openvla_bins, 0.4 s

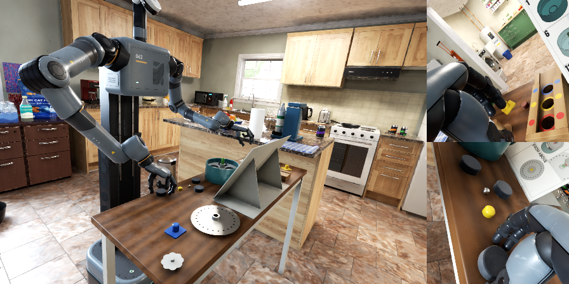R -221 206 892, -9 97 23, 99 6 16, 58, tips 16 9 123, 27 84 125, 6 84 125, -13 40 66. L 204 5 1290, 34 92 20, -92 28 27, 29, tips 17 -24 124, 26 -70 125, 6 -69 124, -13 -40 66. Camera 451, 9 -97 -24

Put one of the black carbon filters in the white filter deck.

128 128 128 128 128 128 62 129 142 128 127 114 128 128 114 128 128 128 128 128 128 128 128 128 128 79 128 128 128 128 128 128 128 128 128 128 128 128
